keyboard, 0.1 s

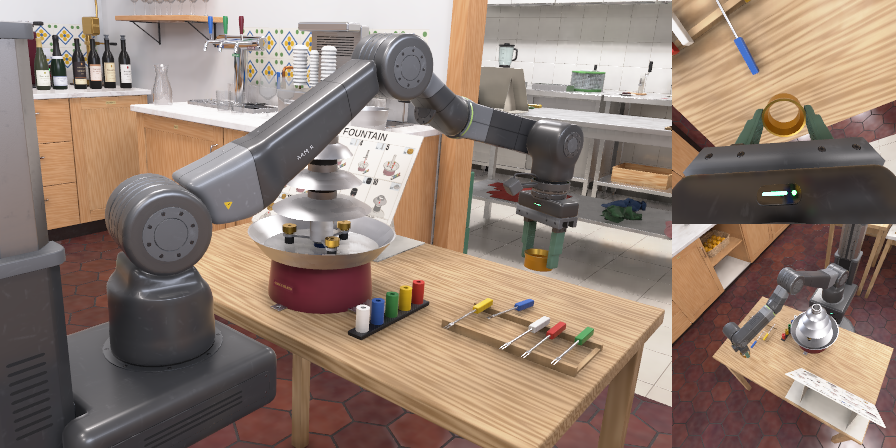R 409 383 1105, -1 100 0, -45 0 89, 56. Base. Camera 1219, 1 29 96, 100 -3 0

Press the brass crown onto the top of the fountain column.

> a16 r17 s1 x10
